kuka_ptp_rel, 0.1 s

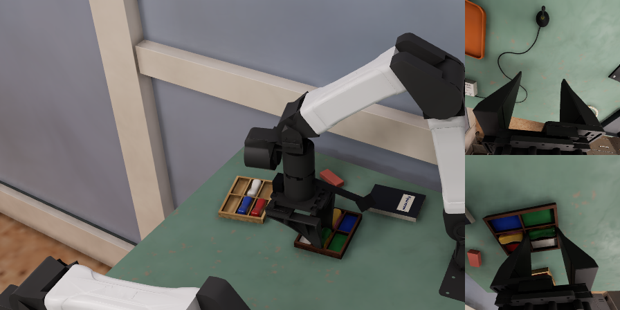R joints 10 13 113 54 90 8, 323 -247 25, 0 0 -100, -3 100 0, 53. L joints 0 28 72 83 90 2, 398 296 114, -5 0 -100, -3 100 0, 75. Camera -78 725 1002, 41 -69 -60, -89 -45 -9

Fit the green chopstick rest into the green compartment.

R: PTP_REL {A1 0.00, A2 -0.02, A3 0.02, A4 0.00, A5 0.16, A6 0.08}
R: GRIP(44.8)
